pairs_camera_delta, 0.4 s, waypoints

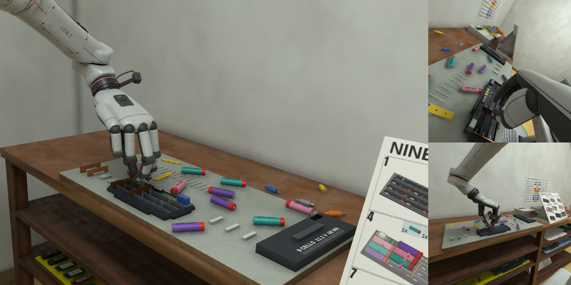R -174 67 1044, 2 97 22, 69 14 -71, 16, tips 21 48 176, 34 85 178, 9 85 178, -14 57 94, -31 56 84. Base. Camera 437, 5 -96 -28

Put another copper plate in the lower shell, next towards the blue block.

position x=-109 y=-45 z=+105 rotation rx=+1.0 ry=-2.1 rz=+0.8 grip=+1 thumb thumb_x=+0 thumb_y=+0 thumb_z=+0 index index_x=+0 index_y=+0 index_z=+0 middle middle_x=+0 middle_y=+0 middle_z=+0 ring ring_x=+0 ring_y=+0 ring_z=-1 little little_x=+1 little_y=-1 little_z=+1
